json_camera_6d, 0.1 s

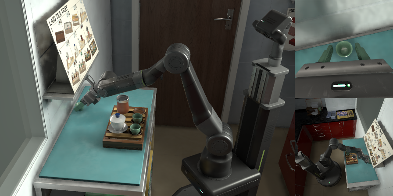R -337 34 1621, -69 51 51, 24 -50 83, 64. Base. Camera 927, 2 -85 -52
{"arm": {"position": [-0.337, 0.034, 1.621], "rotation": [-0.681, -0.696, -0.226, 0.238, -0.503, 0.831], "gripper": 0.064}, "base": [0.000, 0.000, 0.000]}

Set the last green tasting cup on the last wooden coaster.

{"arm": {"position": [-0.337, 0.034, 1.622], "rotation": [-0.682, -0.696, -0.226, 0.238, -0.503, 0.831], "gripper": 0.024}, "base": [0.000, 0.000, 0.000]}
